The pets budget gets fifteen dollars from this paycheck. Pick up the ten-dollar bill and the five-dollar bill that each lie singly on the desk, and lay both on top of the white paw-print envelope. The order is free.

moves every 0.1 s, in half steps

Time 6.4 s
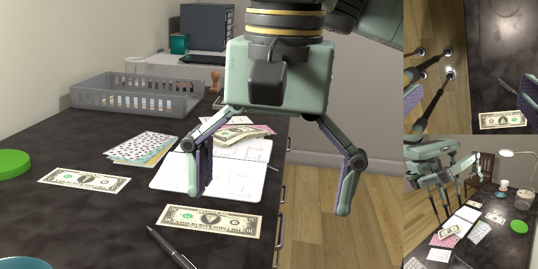C519 R515545336500600500404500529120e548500418

R500500500500500500460
R497502508500500500460
R493504521500500500460
R489506539500498500460
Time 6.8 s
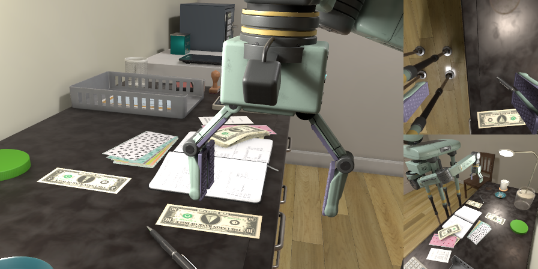C519 R514545338500600500404500529110e548500420

R484510557500496500460
R479514574500496500460
R474518586500496500460
R472522592500496500466
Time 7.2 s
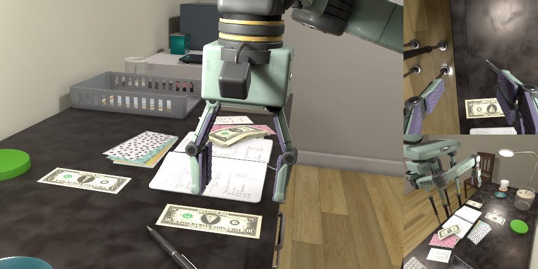C519 R509548355500600500403500526070e550502432

R473528594500496500500
R473534596500496500500
R473536594502496498500
R474542590502494498500
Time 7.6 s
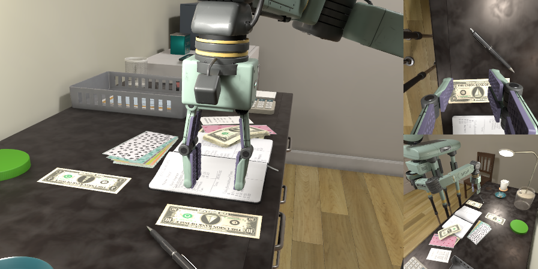C519 R503556375500600500403500523050e553506448

R476548580
R479550568500496500500
R486546551
R491538537500498502500
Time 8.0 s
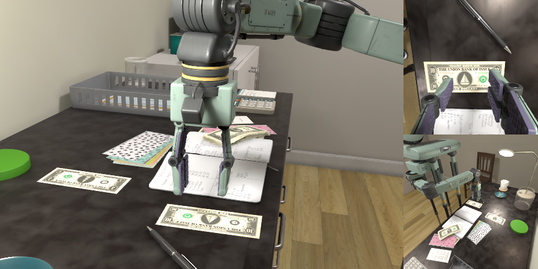C519 R499566388501600500402501520050e557512457

R494528523500498502500
R497516510
hold
hold
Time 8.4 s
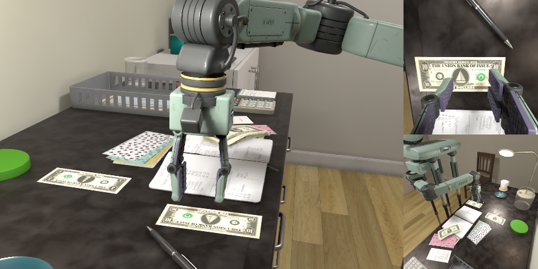C519 R499569390500600500402500519050e558514459

hold
R498514500
R498530502
R498540502
R498536500
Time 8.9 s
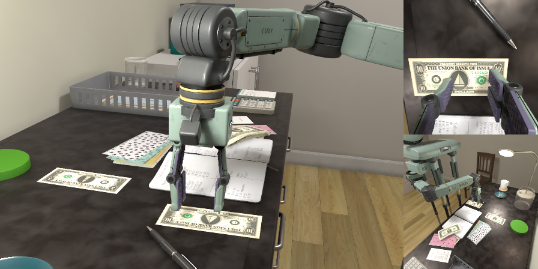C519 R498574391500600500402500520050e557516459

R500532500
R502524500500500500460
R500512500500500500460
R500506500500500500490
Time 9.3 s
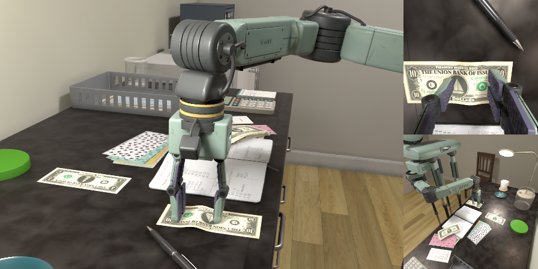C519 R498578390500600500402500520047e557518460

R500506500500500500490
R500506502500500500490
R500506502500500500490
R500506502500500500490
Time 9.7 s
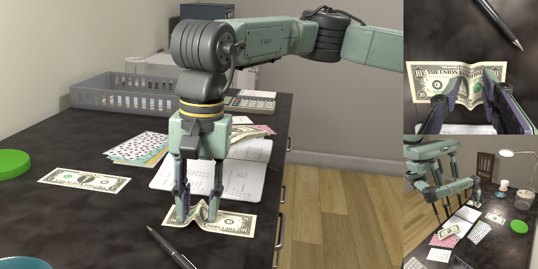C519 R498578391500600500402500519030e557518460

R500506500500500500490
R500506500500500500490
R500506500500500500490
R500506500500500500491
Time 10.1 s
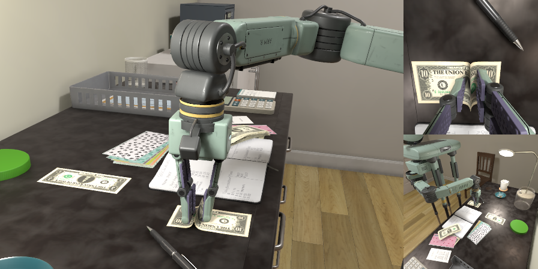C519 R499578391500600500402500519014e557518460

R500506500500500500493
hold
R500504500500500500495
R498494502
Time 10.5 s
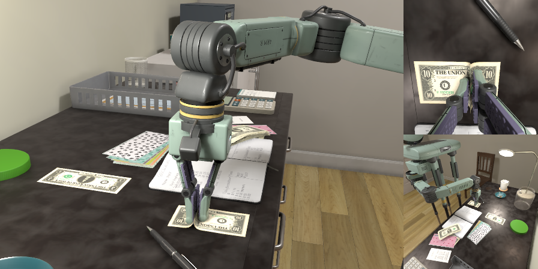C519 R499578391500600500402500519002e557518460

R498480502
R498458504500508500500
R496442506500518500500
R489430517500532500500
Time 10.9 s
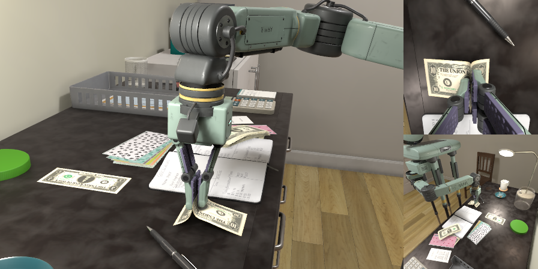C519 R498571391500600500403500525002e558514459

R482418531500548500500e508460499
R475420546500556502500e512464505
R468428560500560502500
R461442571502560502500
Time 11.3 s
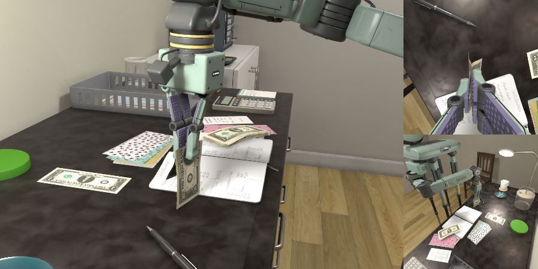C519 R493554401499600500420499560002e560507460

R457454577500560500500
R454468583500560502500
R450478590500562502500
R450488590500562502500
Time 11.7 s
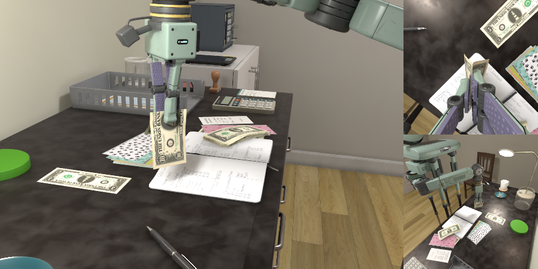C519 R483547418499600500453499588002e562502461

R450496592500562502500
R450504592502560504500
R450508590502560504500
R450514586500560504500
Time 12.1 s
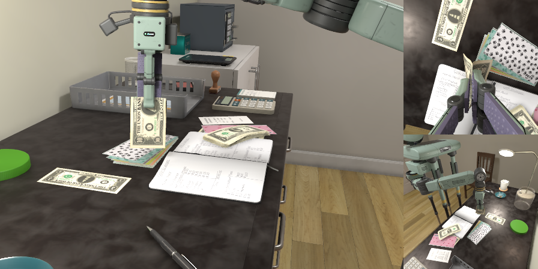C519 R474546435498600501490499600002e560503459

R454518583500558504500
R459520573500550502500
R466520559500542502500
R475518542502530502500
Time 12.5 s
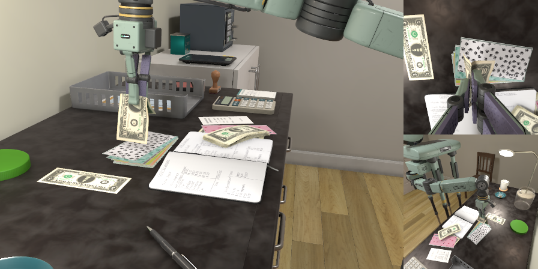C519 R465550452497600501533500594002e555506452

R482514529502522502500
R489508515
R494504504500504502500
hold
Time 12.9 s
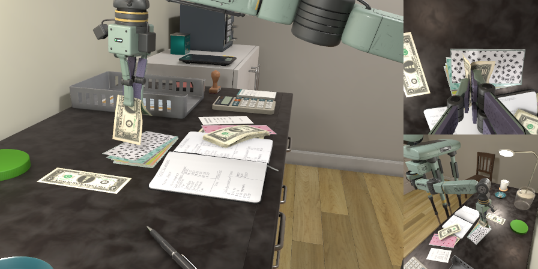C519 R462552457496600502543500590002e553508448

hold
hold
hold
R503516508506500496500
R507534518512500493500
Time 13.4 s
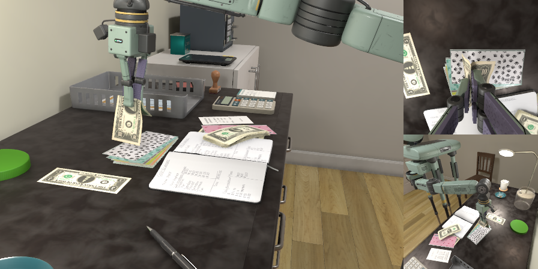C519 R462553457497600503543499590002e553509447

R515544537519500489500
R524544556525502484500
R526546562529502482500
R524548556529500482500
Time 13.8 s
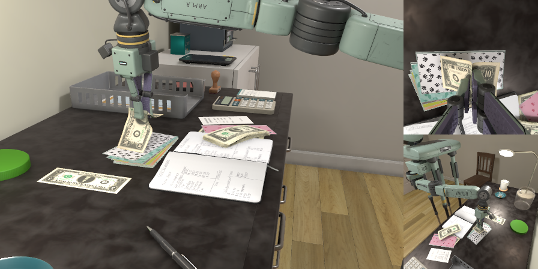C519 R466563467507598519542480588002e552513447

R514546533515500489500
R503542510496500498500
R498538498480500507500
R498538496473500514500
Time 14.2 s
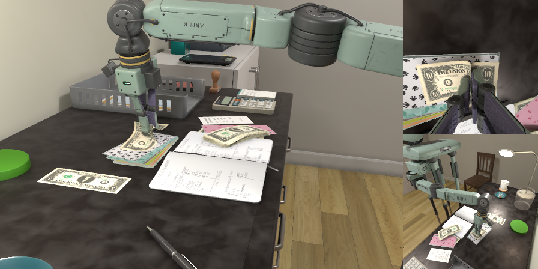C519 R468572472510597520541478588002e552517449

R498532496469500516500
R498528496469500514540
R498516496479500510540
R500502498492500505540
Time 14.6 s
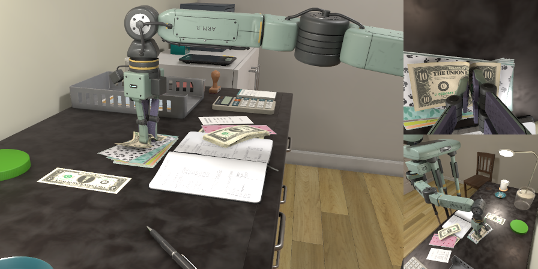C519 R468577471501600502543498590005e557520460

R500504498498500500538
hold
hold
hold
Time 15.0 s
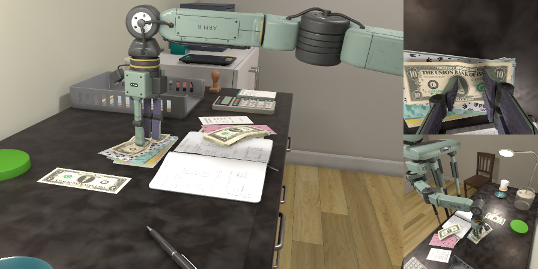C519 R468577471500600500543500590040e557520460

hold
R500504502502500500510
R500492500
R498478498500504500500
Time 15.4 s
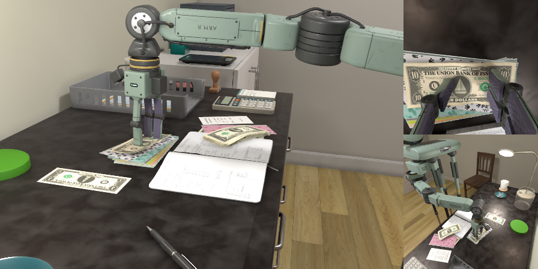C519 R468576471500600500543500590055e557519460

R495458490500518502500
R492446478500534502500
R487440461500546502500
R482442445500552504500
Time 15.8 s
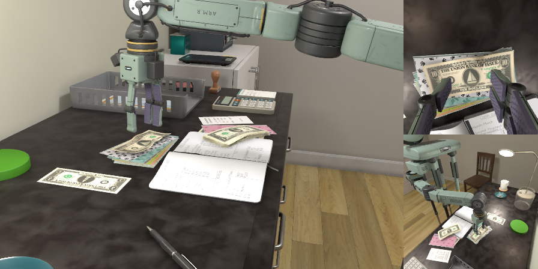C519 R466566466499600500561501579055e556514457

R477452429500556504500
R474466420500558504500
R472480414498558504500
R472488414498558504500
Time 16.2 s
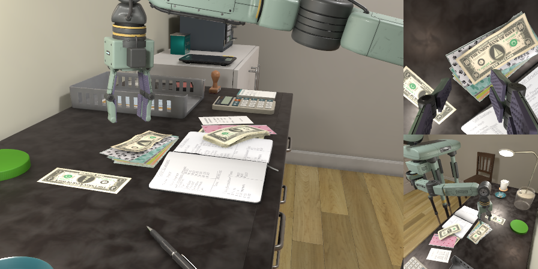C519 R461558450496600501588503548055e553510449

R472500412498560504500
R472510414498558504500
R472520420496554504500
R475524426496552504500
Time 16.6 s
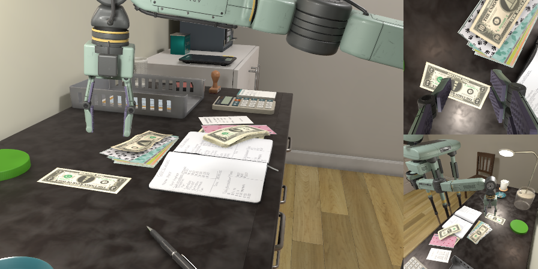C519 R455560432494600502600506507055e548511436

R480530441496544504500
R485530455498536504500
R490528473498526504500
R493520482498516502500
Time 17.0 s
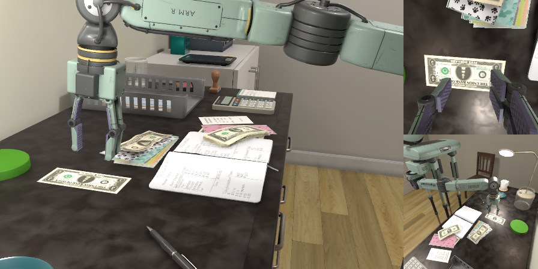C519 R452566421491600502598509480055e546514430

R498510496498508500500
R500504496500502500500
R500500500
hold
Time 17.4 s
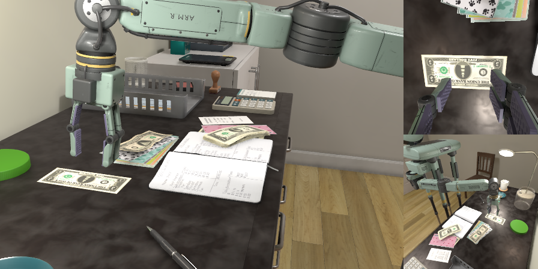C519 R451567421491600502597509476055e546515429

R500502502
R498518500
R496534500
R498544500500500498500
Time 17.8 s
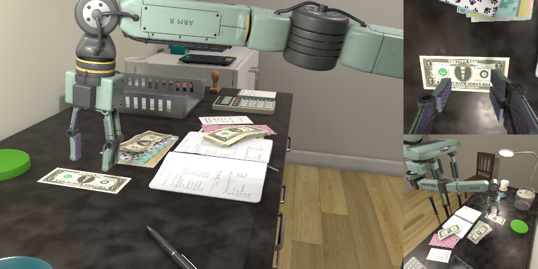C519 R451571421491600502597509476055e546517429

R498542500
R498534500
R500524500
R506510500500500498500
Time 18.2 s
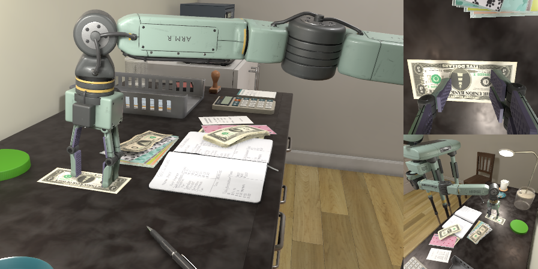C519 R450577421492600502597508476055e545520429

R512506499498500494500
R518508499497500492500
R524508500497500490500
R520510501497500492500
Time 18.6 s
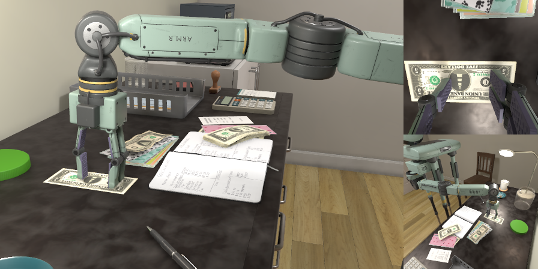C519 R454578421497600501597503476055e546521431

R514510499500500494460
R508508499500498496460
R504506500500498498460
R502506500500500498490
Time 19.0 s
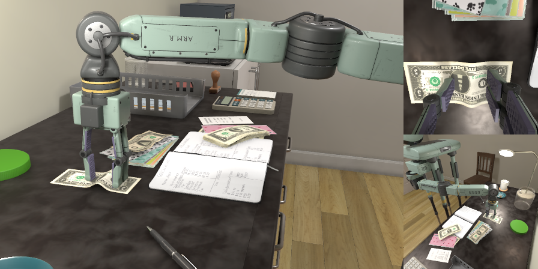C519 R456578420500600500597500477043e546521431

R500506500500500500490
R500508500500500500490
R500506500500500500490
R498508500500500500490
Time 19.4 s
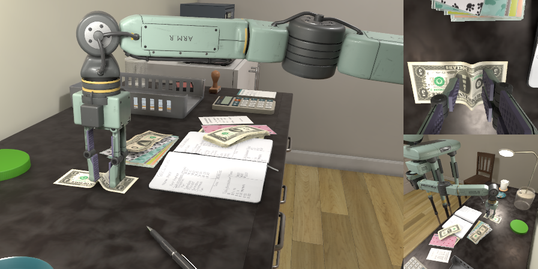C519 R456578421500600500597500477029e546521431

R500506500500500500490
R500506500500500500490
R500506500500500500490
R500506500500500500490
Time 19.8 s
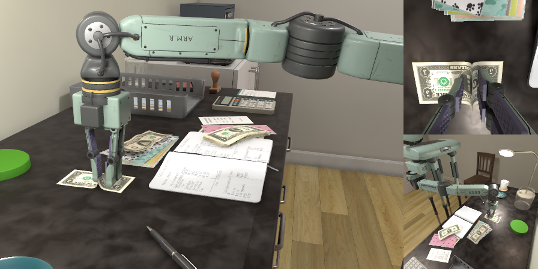C519 R456578421500600500597500477019e546521431

R500506500500500500491
R500506500500500500493
R498504500500500500495
R498504500500500500495
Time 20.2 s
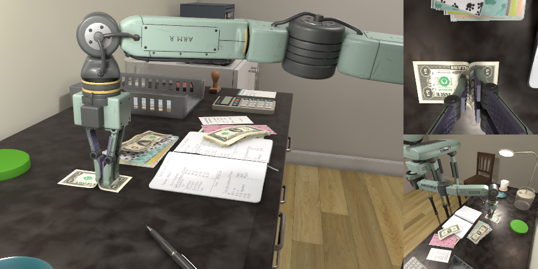C519 R456578421500600500597500477005e546521431

hold
R500498500
R500486500
R500468500500496500500
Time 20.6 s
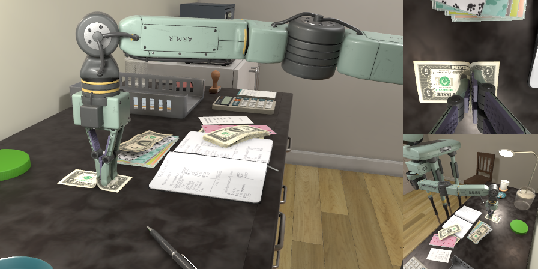C519 R456578421500600500597500477002e546520431

R502450502500486502500
R500438506500474502500
R503430512502458502500
R503424516502448504500
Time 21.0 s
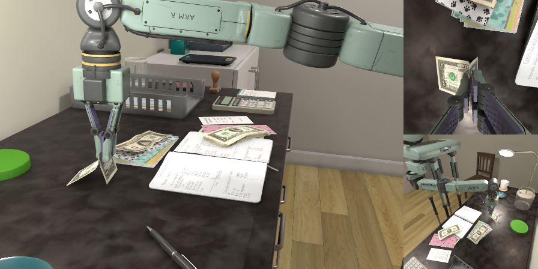C519 R456565422499600500600501495002e546514431

R504422528502442504500
R507428540502440504500
R510440551504440504500
R511454567504440502500
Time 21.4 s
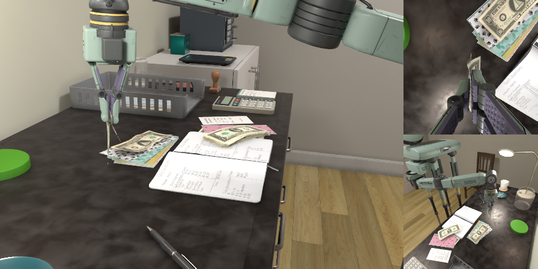C519 R457552428496600501595504532002e549507435

R511472575504438500500
R513490577504440498500
R513506577504442498500
R513516571504446498500
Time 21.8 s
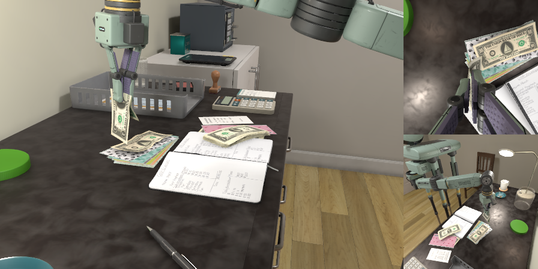C519 R460547446495600502568502573002e551506442

R510522555502456498500
R507522544502464498500
R504520528502474498500
R503514516502484500500
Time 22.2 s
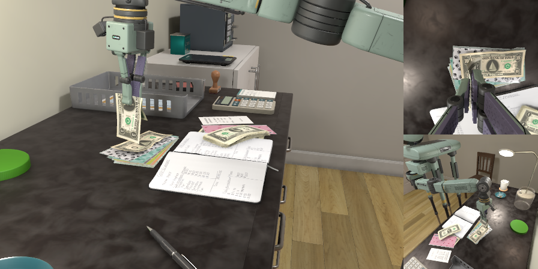C519 R462551456496600502546500589002e553508447

R503506508500492500500
R500502504
hold
R500500498
